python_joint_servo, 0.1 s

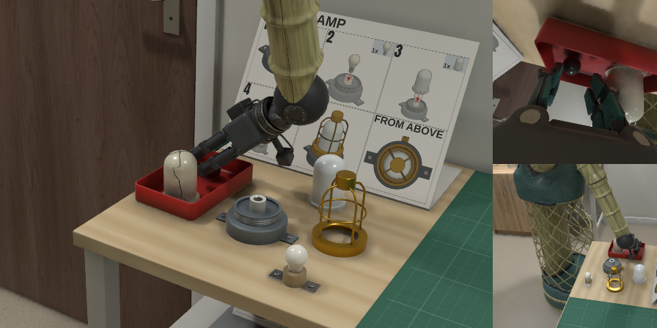R joints 116 21 5 98 -143 50 -152, 675 -189 57, -20 72 -67, -96 -27 0, 50. Torso joints 716. Camera -117 -1219 678, 58 69 -44, 78 -63 5
arm.servo_j([2.033, 0.359, 0.079, 1.717, -2.493, 0.871, -2.652])
arm.gripper.move(0.050)
torso.move(0.716)

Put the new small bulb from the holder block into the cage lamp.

arm.servo_j([2.101, 0.354, 0.058, 1.761, -2.500, 0.858, -2.628])
